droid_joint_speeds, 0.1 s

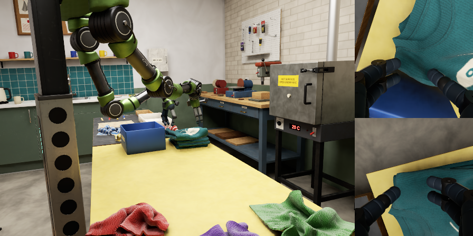R joints -29 45 49 22 -56 132, 705 138 927, 17 -4 -99, -39 -92 -3, 36, tips 0 -27 146, 12 26 146, -12 26 147. L joints 6 12 102 42 -106 107, 533 198 923, 0 0 -100, 15 -99 0, 36, tips 0 27 145, 12 -26 147, -12 -26 147. Torso joints 661. Base. Camera -231 -1195 1227, 50 85 -17, 86 -51 -4

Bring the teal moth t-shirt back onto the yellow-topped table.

[-0.02, 0.03, -0.21, 0.05, 0.15, -0.07, 0.71, 0.000, 0.000, 0.000, 0.000, 0.000, 0.000, 0.000, 0.000, 0.000, 0.01, -0.04, -0.09, -0.02, 0.09, -0.09, 0.71, 0.000, 0.000, 0.000, 0.000, 0.000, 0.000, 0.000, 0.000, 0.000, 0.000, 0.000, 0.000, 0.00]
